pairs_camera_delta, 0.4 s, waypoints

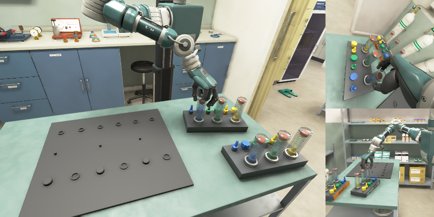R 159 -32 689, -5 82 57, 85 33 -41, 42, tips 15 18 124, 24 76 125, 6 75 125, -10 40 66, -22 39 60. Base. Camera 501, 4 -82 -57

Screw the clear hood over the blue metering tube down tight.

position x=-1 y=+1 z=-2 rotation rx=+1.3 ry=-24.1 rz=-17.2 grip=+1 thumb thumb_x=+0 thumb_y=+0 thumb_z=+0 index index_x=+0 index_y=+1 index_z=-1 middle middle_x=+0 middle_y=+0 middle_z=+0 ring ring_x=+0 ring_y=+0 ring_z=+0 little little_x=+0 little_y=+0 little_z=-1 | base forward=+0 left=+0 turn_left=+0.0
